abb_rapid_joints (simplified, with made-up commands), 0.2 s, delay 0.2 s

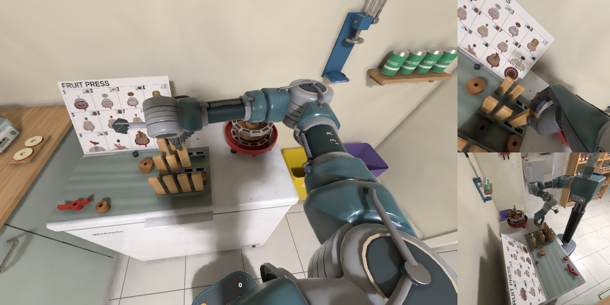R joints 84 37 -85 116 49 -98 95, 532 -68 184, 0 0 -100, 94 -35 0, 7, tips 15 36 124, 24 58 125, 7 58 125, -10 40 62, -20 38 55. Torso joints 740. Base. Camera 122 -38 606, 56 -29 -77, -46 -89 0
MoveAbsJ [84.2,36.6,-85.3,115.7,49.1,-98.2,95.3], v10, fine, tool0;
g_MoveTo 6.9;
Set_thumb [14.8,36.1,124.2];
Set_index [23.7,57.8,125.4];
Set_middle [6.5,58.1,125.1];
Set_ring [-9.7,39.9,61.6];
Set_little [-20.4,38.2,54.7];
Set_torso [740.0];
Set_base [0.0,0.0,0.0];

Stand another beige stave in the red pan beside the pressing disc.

MoveAbsJ [86.2,53.0,-80.5,120.9,54.4,-88.9,77.4], v400, fine, tool0;
g_MoveTo 0.0;
Set_thumb [16.6,53.1,117.9];
Set_index [21.9,49.6,122.5];
Set_middle [5.8,49.2,121.1];
Set_ring [-9.9,40.2,61.8];
Set_little [-19.8,38.1,54.5];
Set_base [0.0,0.1,0.0];
